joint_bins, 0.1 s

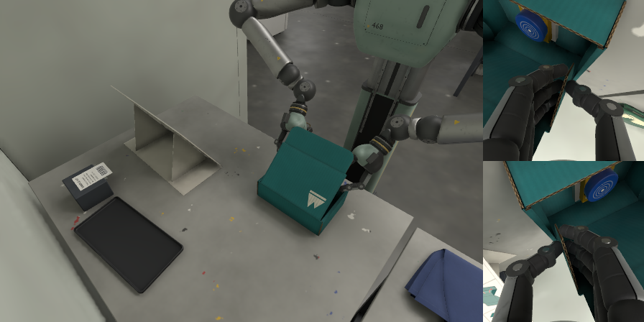R joints 77 47 -124 125 6 -60 35, 514 -108 923, 72 23 -65, 4 93 37, 0, tips 0 -9 144, 23 4 146, 0 7 147, -23 11 147. L joints 74 48 -122 126 7 -60 33, 508 103 926, 72 -24 -65, -6 92 -40, 0, tips 0 11 144, 23 -4 146, 0 -6 146, -23 -9 147. Torso joints 815. Base. Camera 1100 263 1583, -50 -49 -71, -68 73 -3

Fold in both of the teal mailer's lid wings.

125 128 128 127 135 127 123 0 128 128 128 128 128 128 128 128 128 128 127 127 125 129 125 128 142 130 118 0 128 128 128 128 130 127 128 128 128 128 128 128 128 128 128 128
